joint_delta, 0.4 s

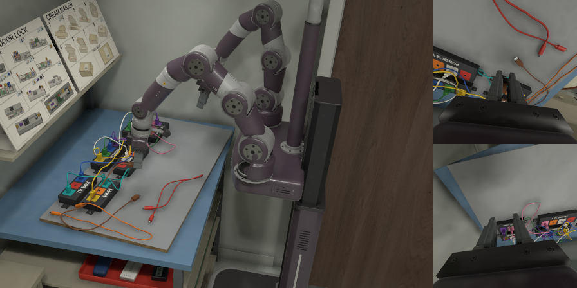R joints 17 -5 11 137 8 22 -19, 335 -260 208, 25 -2 -97, 8 100 0, 36. L joints -6 27 11 104 -3 32 19, 474 153 139, 10 2 -99, -19 98 0, 15. Torso joints 747. Base. Camera -17 1504 1074, 13 -85 -51, -98 -19 6

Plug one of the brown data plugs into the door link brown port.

R495501499499493501516500 L479475515532529457327495 B500500500
